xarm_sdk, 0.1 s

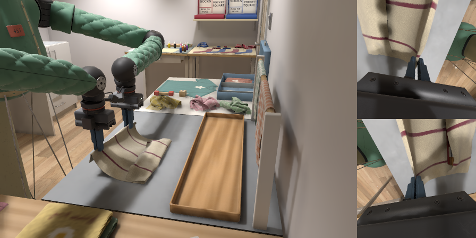R 532 -303 80, 0 0 -100, 98 -18 0, 2. L 570 -103 70, 0 0 -100, -98 18 0, 8. Base. Camera 875 -1063 494, -11 92 -38, 99 12 -1
right.set_servo_cartesian([531.7, -303.4, 79.9, -179.9, -0.1, 79.4])
right.set_gripper_position(16)
left.set_servo_cartesian([570.4, -102.7, 69.7, 179.9, -0.3, -100.4])
left.set_gripper_position(62)
base.move(0.0, 0.0, 0.0)

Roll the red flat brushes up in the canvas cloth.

right.set_servo_cartesian([545.1, -304.8, 98.2, -179.9, 0.0, 79.5])
right.set_gripper_position(0)
left.set_servo_cartesian([581.8, -103.1, 84.0, 179.9, -0.6, -100.0])
left.set_gripper_position(35)
